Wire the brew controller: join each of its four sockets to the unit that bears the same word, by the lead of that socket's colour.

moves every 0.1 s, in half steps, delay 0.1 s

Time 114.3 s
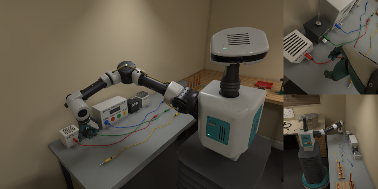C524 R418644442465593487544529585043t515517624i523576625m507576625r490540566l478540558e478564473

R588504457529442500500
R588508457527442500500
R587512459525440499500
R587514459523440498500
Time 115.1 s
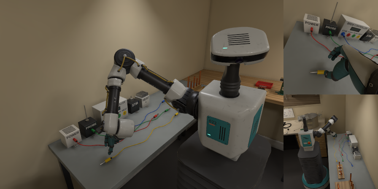C524 R452650425471596496463493593043t515517624i523576625m507576625r490540566l479539559e477544448

R520506495503486497500
R508500500
hold
hold
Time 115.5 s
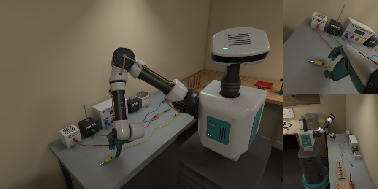C524 R458652423473596495450490586043t515517624i523576625m507576625r490540566l479539559e477541440

hold
hold
hold
R501498498
hold
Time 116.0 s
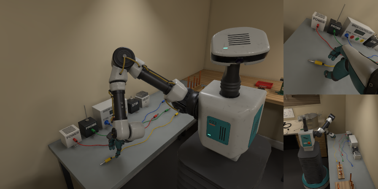C524 R458652423474596495450490586043t515517624i523576625m507576625r490540566l479539559e477541439

hold
R502496499
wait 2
R504484493496516501500t500498500i500502500m500502500
R506472487491532502500
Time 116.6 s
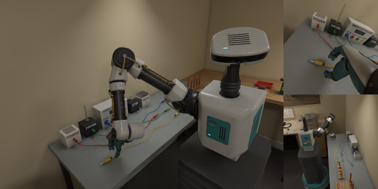C524 R457652423474596495450490586043t515517624i523576625m507576625r490540566l479539559e477541439

R507466481485550502500
R507468477480562498500
R505472474476568497500
R504478472476570497500
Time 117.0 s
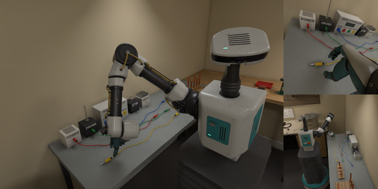C524 R458647420471596495480499598047t515516624i523578625m507578625r490540566l479539559e480537438

R504482472476570495500
R504484472476570495500
R504486472476568495500
R504488472476568495500
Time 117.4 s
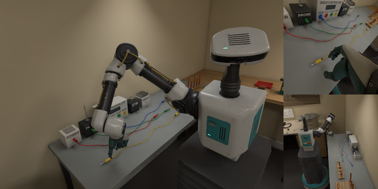C524 R458643414471596494530515594047t515516624i523578625m507578625r490540566l479539559e480538442

R502490471476568495500
R502492471476568495500
R502494471476568495500
R502496471475568493500
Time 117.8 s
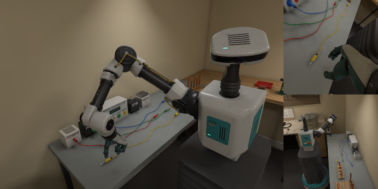C524 R458642408471595492571527565047t515516624i523578625m507578625r490540566l479539559e478542449

R500498471475568493500
R500498471475568493500
R501500469477568493500
R501502469477568493500
